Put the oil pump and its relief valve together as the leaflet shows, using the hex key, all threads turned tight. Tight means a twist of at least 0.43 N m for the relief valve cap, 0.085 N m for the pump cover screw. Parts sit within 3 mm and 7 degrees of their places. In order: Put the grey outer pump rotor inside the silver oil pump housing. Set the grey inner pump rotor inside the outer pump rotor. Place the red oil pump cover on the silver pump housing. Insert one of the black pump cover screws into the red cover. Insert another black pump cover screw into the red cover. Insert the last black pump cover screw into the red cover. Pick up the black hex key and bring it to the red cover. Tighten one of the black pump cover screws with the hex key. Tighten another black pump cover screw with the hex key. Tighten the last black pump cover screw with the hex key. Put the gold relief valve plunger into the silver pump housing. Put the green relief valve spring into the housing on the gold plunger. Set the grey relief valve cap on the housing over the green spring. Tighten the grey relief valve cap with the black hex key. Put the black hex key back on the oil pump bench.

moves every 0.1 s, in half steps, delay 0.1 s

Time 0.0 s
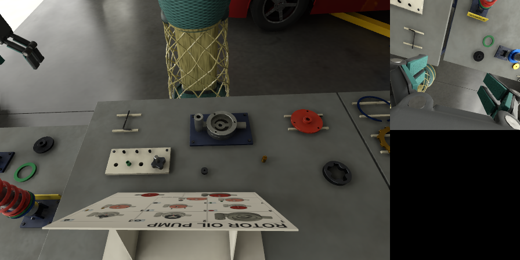C554 R363590377500600500400500502112e413466464

hold
B501500505
B503500516
B506500531
R507500495 B509500546
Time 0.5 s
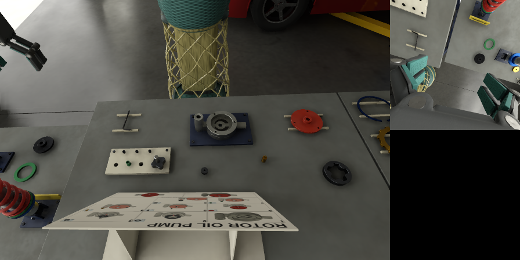C554 R366590374501600500400501499112e415466462

B511501557
R507500498 B513501565
B514501568
B513501568
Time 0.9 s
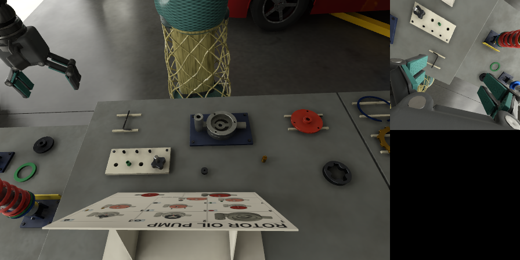C554 R405590348501600500402501480112e432466446

B512501564
B511501555
R499498502 B509500544
R496498502 B506500530
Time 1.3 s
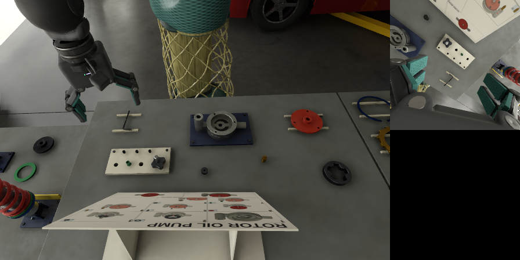C554 R442590332500600500407500464112e456466432

B503500515
R495498503
R495498503
hold
